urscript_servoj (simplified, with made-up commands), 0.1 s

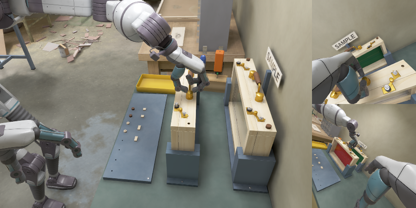R joints 74 99 -54 111 118 -34 -29, 620 -515 347, 25 15 -96, 84 46 29, 119, tips 21 -14 152, 30 130 154, 6 130 155. L joints 106 8 -80 65 46 -78 66, 932 -108 271, 0 -1 -100, -99 -14 1, 3, tips 24 -41 134, 27 -75 135, 9 -54 93. Torso joints 473. Base. Camera 952 -829 783, -16 77 -62, 99 15 -6
right: servoj([1.2844, 1.7249, -0.9434, 1.9311, 2.0545, -0.5877, -0.5063])
right: rq_move(0)
right: set_thumb([0.021, -0.014, 0.152])
right: set_index([0.030, 0.130, 0.154])
right: set_middle([0.006, 0.130, 0.155])
left: servoj([1.8537, 0.1381, -1.3986, 1.1289, 0.8108, -1.3645, 1.1495])
left: rq_move(249)
left: set_thumb([0.024, -0.041, 0.134])
left: set_index([0.027, -0.075, 0.135])
left: set_middle([0.009, -0.054, 0.093])
set_torso([0.473])
set_base([0.000, 0.000, 0.0000])

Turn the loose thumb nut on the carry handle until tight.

right: servoj([1.2836, 1.7235, -0.9464, 1.9283, 2.0578, -0.5863, -0.5113])
left: servoj([1.8731, -0.0010, -1.4204, 0.9580, 0.7491, -1.6164, 1.5271])
left: set_thumb([0.024, -0.042, 0.134])
left: set_index([0.026, -0.075, 0.135])
left: set_middle([0.009, -0.054, 0.092])
set_base([0.000, 0.000, -0.0001])
